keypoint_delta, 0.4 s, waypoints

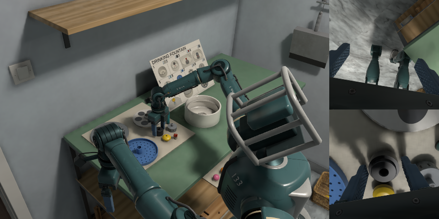R -33 934 1128, 0 100 -1, 59 1 81, 57. L -144 696 562, 0 100 0, 15 0 99, 110. Base. Camera 964, 0 58 81, 100 0 0

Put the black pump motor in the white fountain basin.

R500499500510501514489500485 L500500500 B500500500
